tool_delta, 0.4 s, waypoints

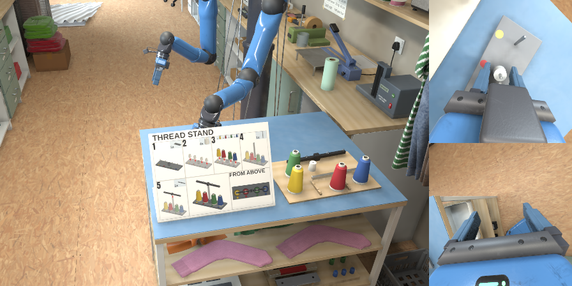R -296 883 1955, -29 91 -29, -18 24 95, 94. L -65 935 1352, -33 90 -27, -63 0 77, 44. Base. Camera 1836, 1 54 84, 100 -2 0

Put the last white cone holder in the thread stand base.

R500500500 L508500482500500500503 B500500500
